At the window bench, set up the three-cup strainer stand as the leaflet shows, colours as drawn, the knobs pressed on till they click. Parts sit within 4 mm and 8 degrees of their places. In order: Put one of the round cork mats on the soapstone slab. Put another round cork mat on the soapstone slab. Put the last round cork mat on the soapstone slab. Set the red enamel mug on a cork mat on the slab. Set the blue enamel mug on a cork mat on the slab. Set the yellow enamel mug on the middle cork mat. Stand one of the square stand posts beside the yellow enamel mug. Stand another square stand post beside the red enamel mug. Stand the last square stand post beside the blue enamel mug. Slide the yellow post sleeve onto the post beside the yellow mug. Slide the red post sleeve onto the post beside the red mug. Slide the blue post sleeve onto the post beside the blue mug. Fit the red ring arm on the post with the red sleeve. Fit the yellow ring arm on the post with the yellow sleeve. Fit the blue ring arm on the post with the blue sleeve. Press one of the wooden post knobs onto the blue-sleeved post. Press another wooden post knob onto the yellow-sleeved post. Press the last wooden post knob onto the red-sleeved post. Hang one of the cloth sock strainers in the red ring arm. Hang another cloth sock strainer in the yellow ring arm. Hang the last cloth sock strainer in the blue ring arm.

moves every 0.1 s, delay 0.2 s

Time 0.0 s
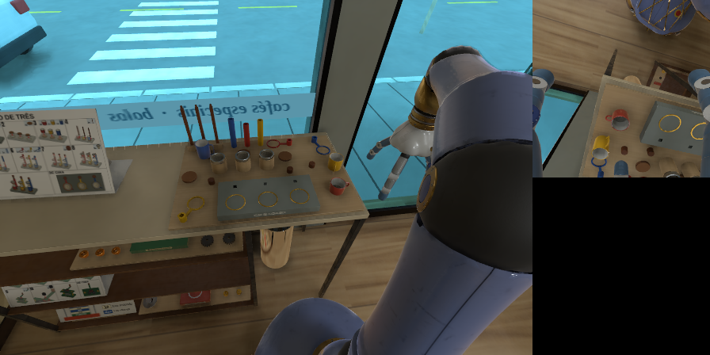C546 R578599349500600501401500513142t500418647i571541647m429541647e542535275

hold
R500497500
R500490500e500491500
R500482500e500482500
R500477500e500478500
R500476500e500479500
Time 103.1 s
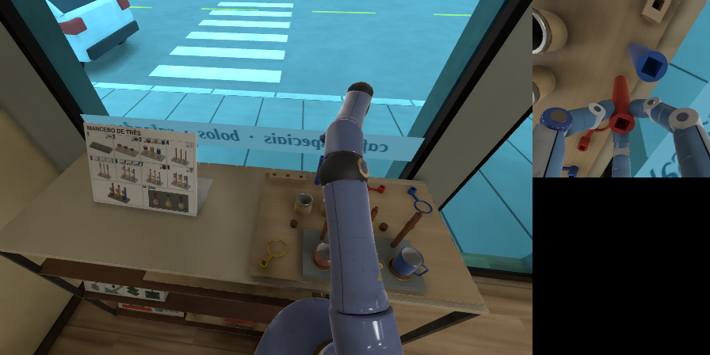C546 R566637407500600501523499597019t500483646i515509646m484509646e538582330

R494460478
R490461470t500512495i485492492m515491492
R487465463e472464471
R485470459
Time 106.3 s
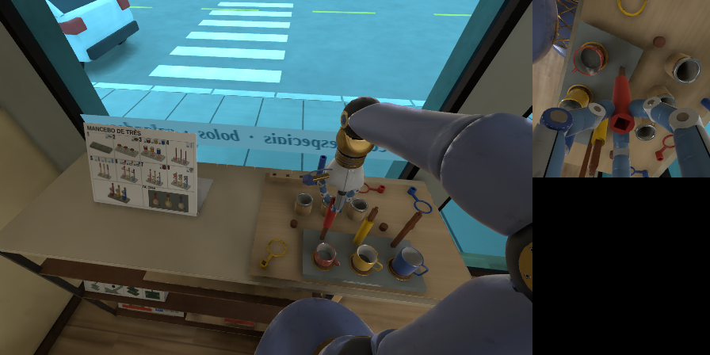C546 R543619340502600502524498597019t500483646i515509646m484509646e549533261

R500529501
R499519500
R500509500
hold
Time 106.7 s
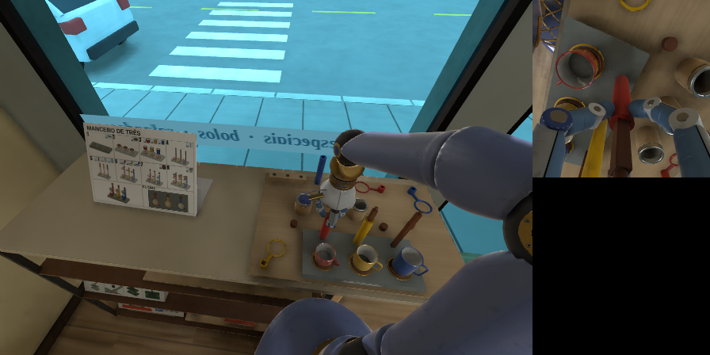C546 R543635340502600502524498597019t500483646i515509646m484509646e557535268

R500500500
hold
hold
Rt500509496i488494494m512493493
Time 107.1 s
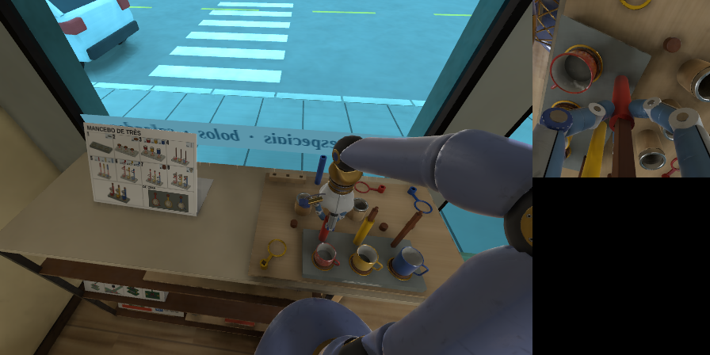C546 R543637340502600503524497597019t500483646i515509646m484509646e558536269

Rt500504499i495497498m505497498
Rt500499500i501500500m499500500
R500498500t500499500i501501500m499500500
R500490500t500498500i501501500m499501500
R500480500t500498500i502501500m499501500
R500467500t500495500i504502500m497502500
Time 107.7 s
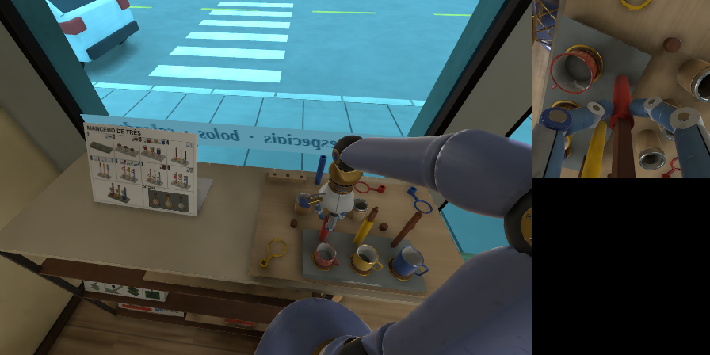C546 R543636340502600503524497597023t500481647i517510646m482510647e557535268

R500458500t500493500i506503500m495503500e476494482
R500453500e498498485
R501454501e514501490
R503463507e501500499
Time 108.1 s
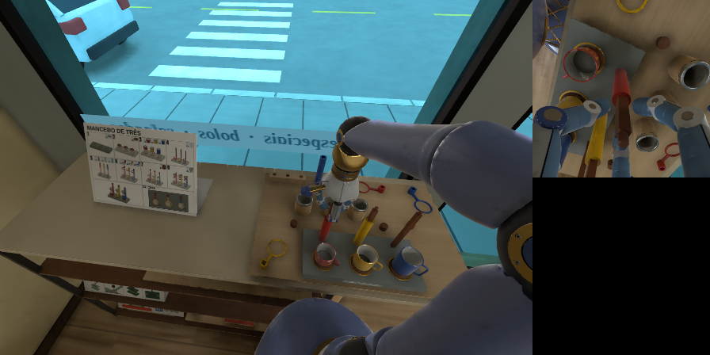C546 R543623341502600503524497597031t500477647i520511646m480512647e550533263

R501476514e490499509
R500490520e501502518
R504501522e523507524
R505507523e533512528
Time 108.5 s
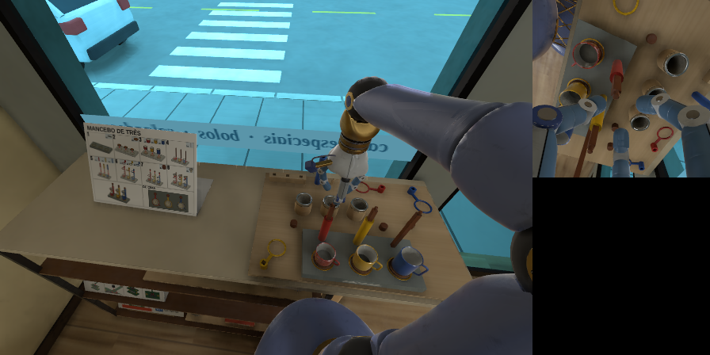C546 R543608344502600503524497597037t500474647i523513646m477513647e551533262

R504509528
R503512538
R505516546
R506517550
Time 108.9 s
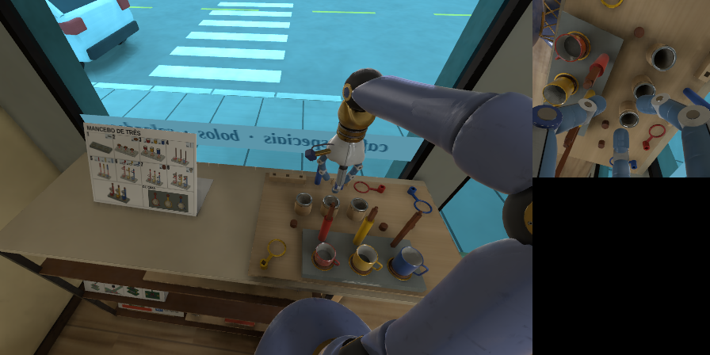C546 R545610356501600502524498597037t500474647i523513646m477513647e566541280

R506517550
R505517549
R505516550502499500500
R506515550
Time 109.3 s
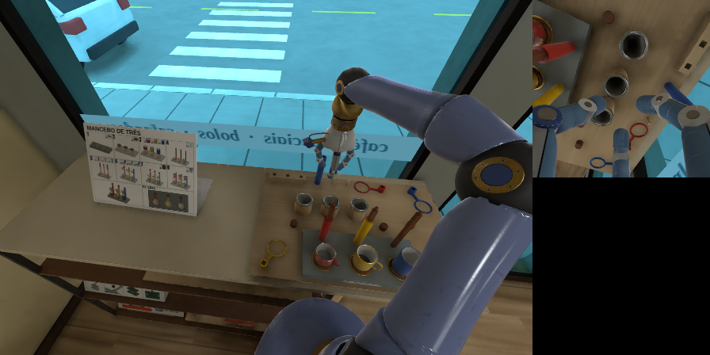C546 R547617375501600501524499597037t500474647i523513646m477513647e570551296

R506515548502500500500e490540541
R505514546e486544540
R505513539502500500500e483541534
R502511527e488537524
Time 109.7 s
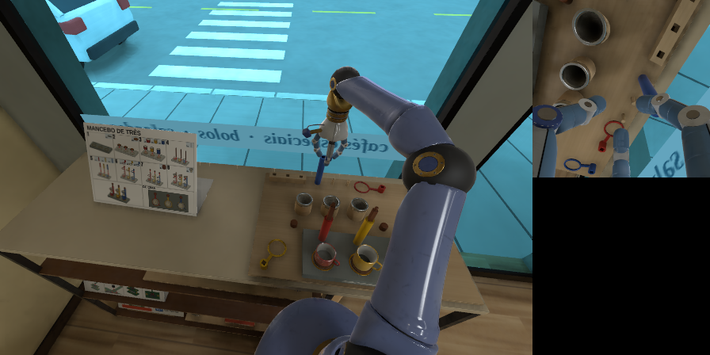C546 R549624396501600501524499597037t500474647i523513646m477513647e567567316

R502508515e498531515
Re504517506
R503500502
hold
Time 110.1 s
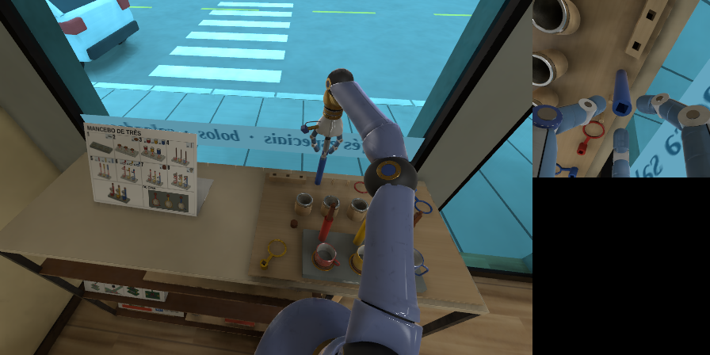C546 R550630408500600502524498597037t500474647i523513646m477513647e562584328

hold
hold
R501507499
R501516499500500501500
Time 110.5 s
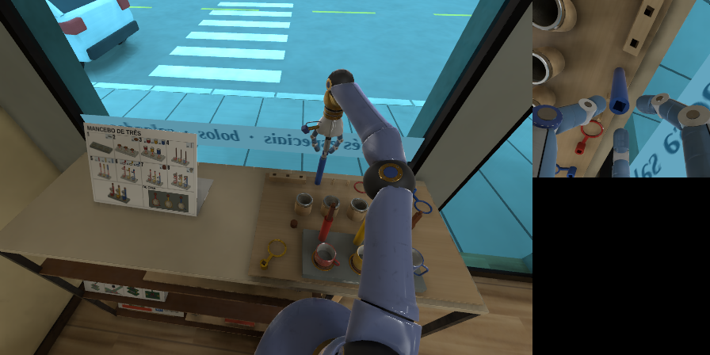C546 R551630409500600503524497597037t500474647i523513646m477513647e562586329

R501518499
R501516500
R500510500
hold
